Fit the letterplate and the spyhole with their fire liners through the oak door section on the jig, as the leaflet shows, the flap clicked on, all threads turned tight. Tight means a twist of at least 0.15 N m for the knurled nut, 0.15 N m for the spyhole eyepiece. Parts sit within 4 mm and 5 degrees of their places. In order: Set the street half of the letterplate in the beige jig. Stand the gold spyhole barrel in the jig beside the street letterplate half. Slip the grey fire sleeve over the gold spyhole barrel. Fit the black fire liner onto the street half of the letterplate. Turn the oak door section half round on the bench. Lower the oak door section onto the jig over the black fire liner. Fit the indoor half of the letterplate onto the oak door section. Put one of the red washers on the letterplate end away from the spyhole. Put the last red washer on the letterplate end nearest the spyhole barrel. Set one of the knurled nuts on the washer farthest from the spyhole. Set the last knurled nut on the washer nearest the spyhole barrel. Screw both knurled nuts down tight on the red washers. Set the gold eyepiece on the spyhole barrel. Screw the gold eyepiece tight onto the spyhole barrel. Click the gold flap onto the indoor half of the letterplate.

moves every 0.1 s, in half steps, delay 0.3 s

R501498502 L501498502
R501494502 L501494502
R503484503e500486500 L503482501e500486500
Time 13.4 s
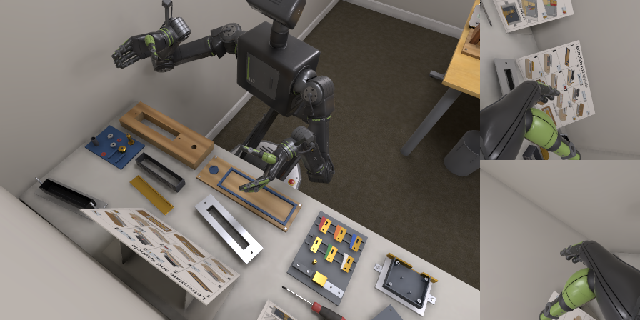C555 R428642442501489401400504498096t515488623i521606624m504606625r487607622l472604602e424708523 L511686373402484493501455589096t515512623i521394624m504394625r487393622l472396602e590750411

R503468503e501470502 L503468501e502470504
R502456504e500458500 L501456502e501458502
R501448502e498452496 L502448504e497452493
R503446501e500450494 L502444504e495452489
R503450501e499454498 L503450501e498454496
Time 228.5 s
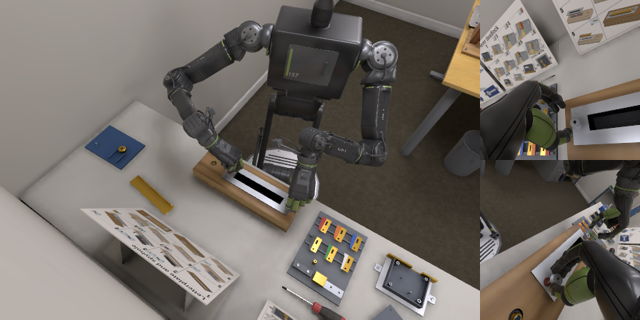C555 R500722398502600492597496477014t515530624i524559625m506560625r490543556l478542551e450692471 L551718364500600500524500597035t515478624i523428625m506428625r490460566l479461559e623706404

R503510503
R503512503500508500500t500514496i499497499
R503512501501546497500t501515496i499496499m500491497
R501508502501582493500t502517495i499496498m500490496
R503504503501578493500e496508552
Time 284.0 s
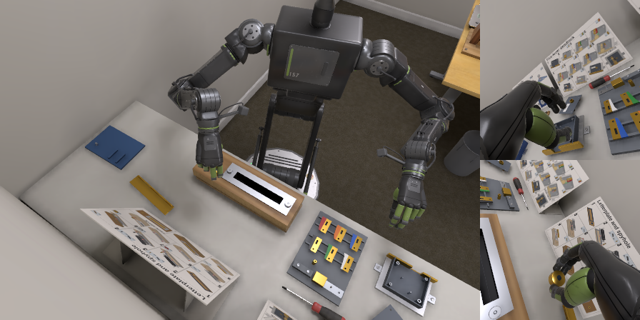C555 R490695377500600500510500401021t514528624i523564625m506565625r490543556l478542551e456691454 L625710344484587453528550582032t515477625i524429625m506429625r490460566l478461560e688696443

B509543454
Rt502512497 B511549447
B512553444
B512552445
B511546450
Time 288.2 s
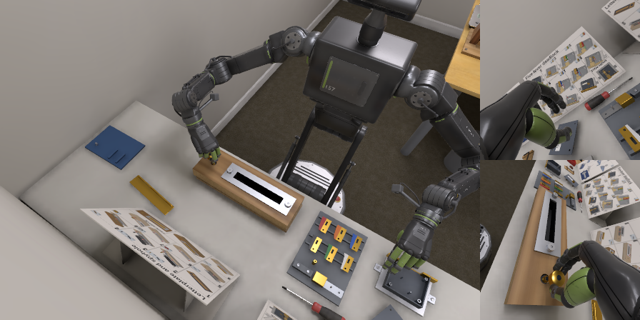C555 R482719408501600502560501420022t515528624i523564625m506565625r490543556l478542551e487694490 L614710312470587460552550569032t515477625i524429625m506429625r490460566l478461560e705696386

R507516501498500496500
R510532502496500495500
R510534502496500495500
R507526501
R503520501499500498500
R501516502500506500500
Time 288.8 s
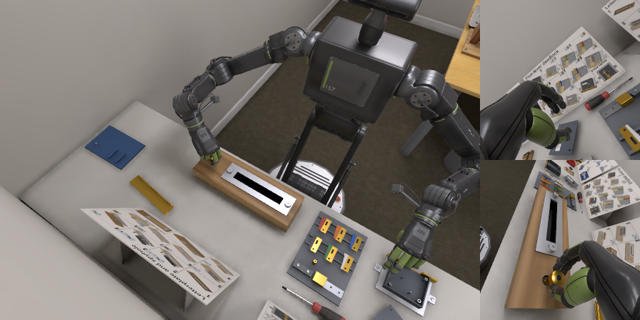C555 R483722407503600500560499420022t515528624i523564625m506565625r490543556l478542551e488695491 L614710312470587460552550569032t515477625i524429625m506429625r490460566l478461560e705696386

R501510502502546499500
R501502502503588501500e515508557
R503500501503604501500e526524547
R502500499503602501500e535540522
R502498499502568499500
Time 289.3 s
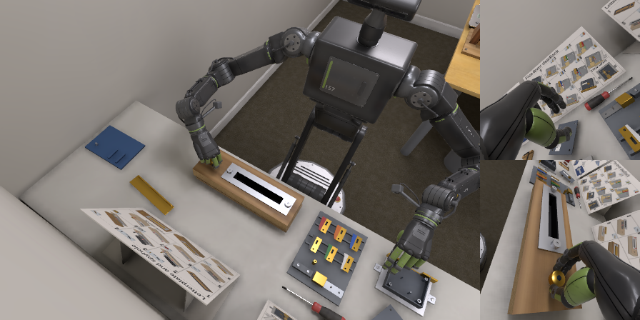C555 R484728407505600500548497412021t515528624i523564625m506564625r490543556l478542551e490698495 L614710312470587460552550569032t515477625i524429625m506429625r490460566l478461560e705696386

R502498499500528500500
hold
Rt503513496m500495499
Rt503511498i499495499m500496500
Rt501504499i500498499m500499499
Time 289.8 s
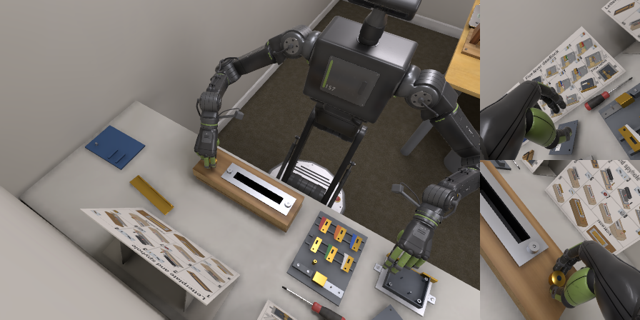C555 R484728407505600499481500402022t514528624i523564625m506564625r490543556l478542551e496704502 L614710312470587460552550569032t515477625i524429625m506429625r490460566l478461560e705696386

Rt500499500i500501500m500501500
R501500502t500497500i500503500m500503500
Rt500496500i500505500m500505500
Rt500492500i500509500m500510500r500500503l500499501
Rt501493500i500508500r500498506l501498505
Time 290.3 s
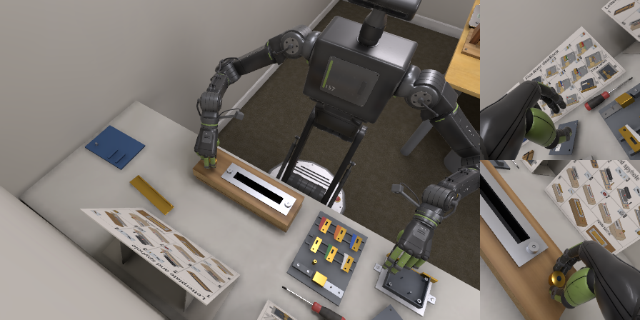C555 R484728407505600499481500402024t514526624i523565625m506565625r490543556l478542551e496704502 L614710312470587460552550569032t515477625i524429625m506429625r490460566l478461560e705696386

Rt501496500r500499504l500499504
Rr500498505l500499503
Rl500500502
Rr500498503
Rr500500502l501500502
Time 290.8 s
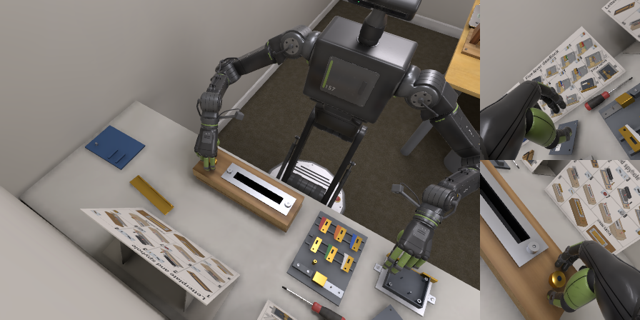C555 R484728407505600499481500402042t515518624i523575625m506575625r490542561l478540555e496704502 L614710312470587460552550569032t515477625i524429625m506429625r490460566l478461560e705696386

Rr500500502
Rl500500502
R503498501l500500502
R522496500500500504500
R542492497498500510500
R538494512499498507500
R516498528499494503500
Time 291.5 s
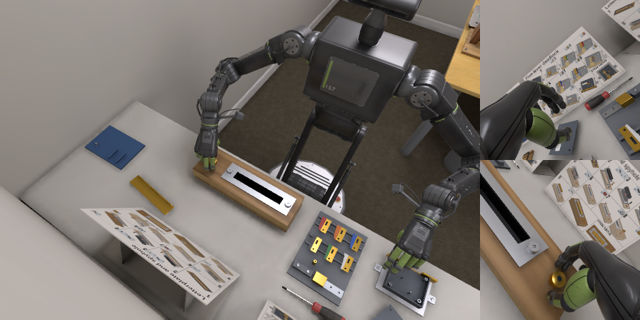C555 R484728407504600499481500402043t515518624i523575625m506576625r490540566l478540559e496704502 L614710312470587460552550569032t515477625i524429625m506429625r490460566l478461560e705696386

R484500528500494500500
R458500520500494500500
R443500513500494500500
R440500508502494499500
R457498479500494500500i500498500m500495499
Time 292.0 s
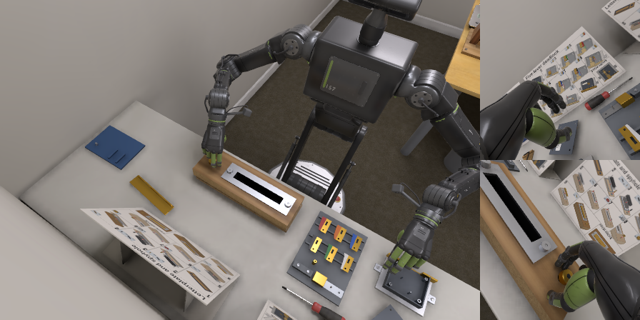C555 R487727411500600498486498401045t515518624i523575625m507580626r490540566l478540559e497702507 L614710312470587460552550569032t515477625i524429625m506429625r490460566l478461560e705696386

R480496452500492500500m500499500
R515496457500492500500
R543496478499494503500
R557498496499494503500
R560498503500492500500
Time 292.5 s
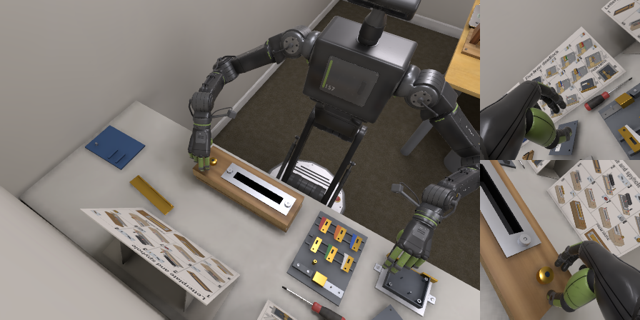C555 R478727405501600498492498400043t515518624i524575625m506575625r490540566l478540559e494701501 L613710312470587460552550569032t515477625i524429625m506429625r490460566l478461560e705696386

R540498529499494498500t504504500
R512500556499494498500e507488558
R481500547500494500500t500501500
R456500520500492500500
R441498503500494500500
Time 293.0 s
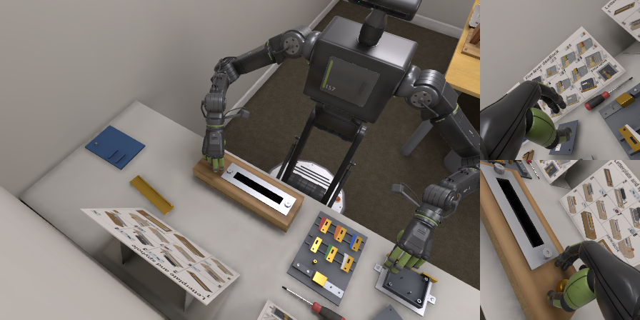C555 R490727407500600498498498400043t515518624i524575625m506575625r490540566l478540559e495702502 L614710312470587460552550569032t515477625i524429625m506429625r490460566l478461560e705696387

R440500497500494500500
R462498472501494502500m500495499
R490496450501494502500m500499500
R522496460500492500500
R545496488500494500500
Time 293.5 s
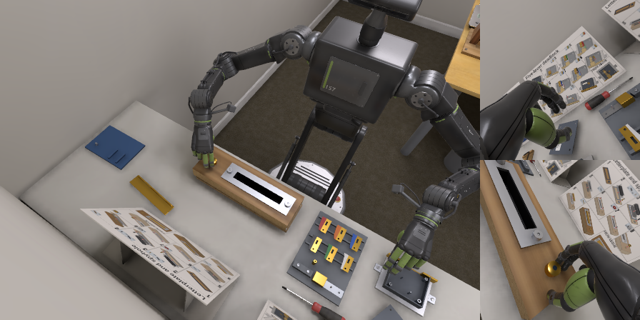C555 R478727409500600498505498400043t515518624i524577625m506575625r490540566l478540559e493699503 L614710312470587460552550569032t515477625i524429625m506429625r490460566l478461560e705696386

R556496505500494500500
R557498511498492501500
R535498533498492501500t504503500
R504500557500494500500
R475500543501494497500t501500500
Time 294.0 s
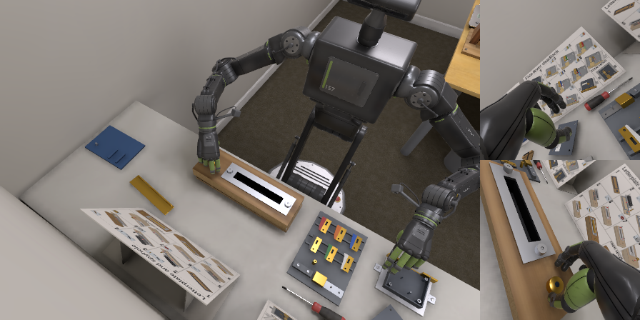C555 R488727404500600498512498401044t514517624i524575625m506575625r490540566l478540559e494702499 L614710312470587460552550569032t515477625i524429625m506429625r490460566l478461560e705696386

R453500513501494497500t499500500
R443498493500494500500t499500500
R443500487501494502500
R467498468501494502500m500495499
R498496449500492500500m500499500
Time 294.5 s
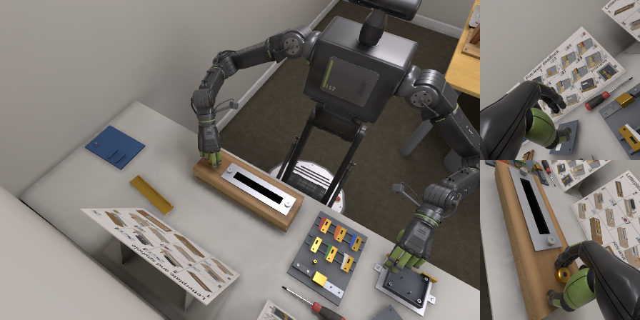C555 R484727411501600498518498402045t515518624i524576625m507580626r490540566l478540559e493698506 L614710312470587460552550569032t515477625i524429625m506429625r490460566l478461560e705696386

R529496462500492500500
R547498493499494503500m500501500
R556498514498494501500
R555498523500494500500
R529498538500494500500t504503500
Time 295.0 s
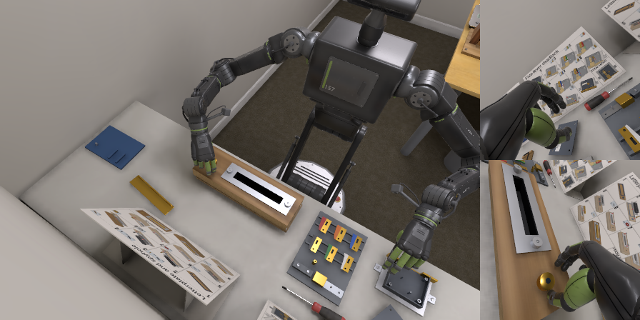C555 R482727403501600499525498403043t514517624i524575625m506575625r490540566l478540559e491700495 L613710312470587460552550569032t515477625i524429625m506429625r490460566l478461560e705696386

R496498554500494500500t502502500
R468498537499492498500
R453500507499492498500
R444498486500494500500
R446498479503494501500
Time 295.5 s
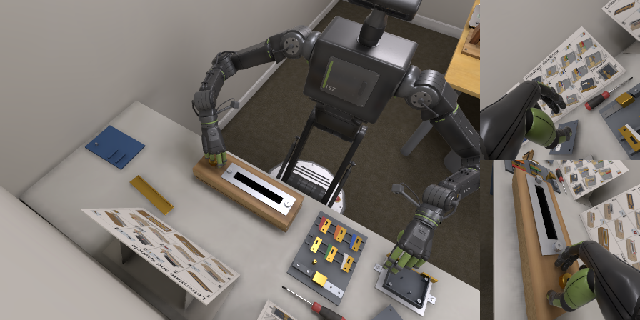C555 R487727412500600498531498405043t515518624i524575625m507577625r490540566l478540559e492697506 L614710312470587460552550569032t515477625i524429625m506429625r490460566l478461560e705696386

R473498461501494502500m499495499
R508496447500494500500m500499500
R537496469500492500500
R549496503498492501500
R553498523498494501500
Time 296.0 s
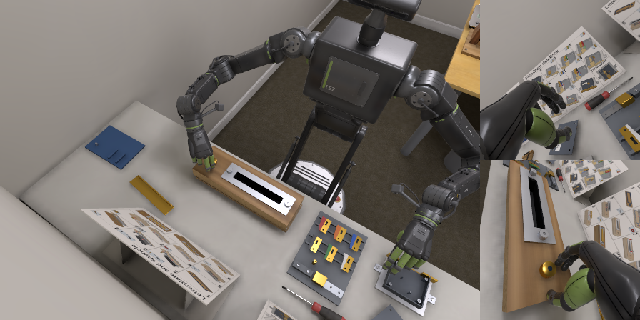C555 R479728404501600499537498407042t515518624i524576625m506575625r490540566l478540559e490698493 L613710312470587460552550569032t515477625i524429625m506429625r490460566l478461560e705696386

R551498529500494500500
R523498540500494500500
R487500553500494500500
R462500533499492498500
R452500499499492498500
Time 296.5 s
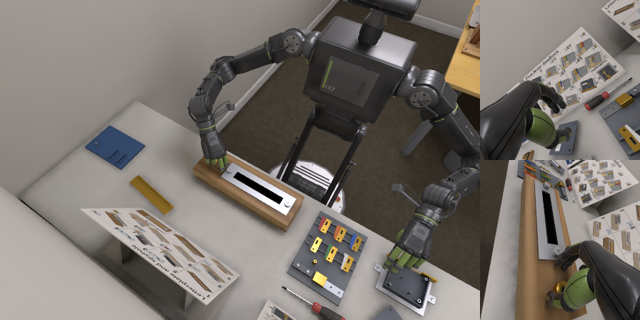C555 R490727407500600498543498410043t515517624i524575625m506575625r490540566l478540559e492699498 L614710312470587460552550569032t515477625i524429625m506429625r490460566l478461560e705696386

R449498476500494500500
R450498469501494502500
R480498458501494502500m499496499
R516496450501494502500m500499500
R541496474501492502500
